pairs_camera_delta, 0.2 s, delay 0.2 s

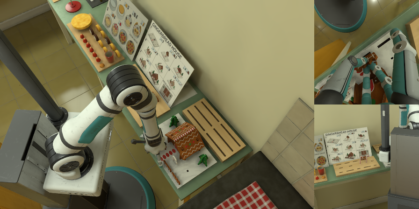R -7 220 1387, 4 36 93, 83 -53 16, 4, tips 0 -10 146, 89 -29 145, 6 8 147, -6 8 147, -90 -29 145. Base. Camera 1370, -6 -50 -86

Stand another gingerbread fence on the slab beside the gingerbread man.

position x=+1 y=+2 z=+3 rotation rx=+1.1 ry=-0.1 rz=+0.0 grip=-4 thumb thumb_x=+0 thumb_y=+11 thumb_z=-6 index index_x=+1 index_y=+0 index_z=-1 middle middle_x=-7 middle_y=-10 middle_z=-7 ring ring_x=+7 ring_y=-9 ring_z=-6 little little_x=-1 little_y=+0 little_z=+0 | base forward=+0 left=+0 turn_left=+0.0
